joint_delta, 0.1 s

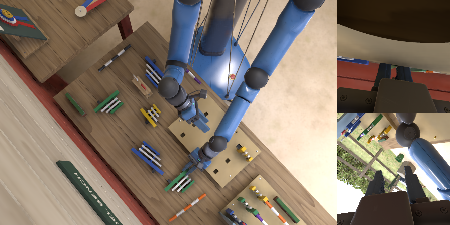R joints 9 26 128 51 -111 100, 546 -126 310, 47 66 -58, -75 -5 -66, 40. L joints -27 43 38 24 -35 148, 723 -171 19, 54 -54 -64, 71 71 0, 15. Torso joints 619. Base. Camera 728 -260 1506, -18 -1 -98, -5 100 0

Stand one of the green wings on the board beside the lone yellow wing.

R468477489452554474500 L501487543485471519485 B500500500
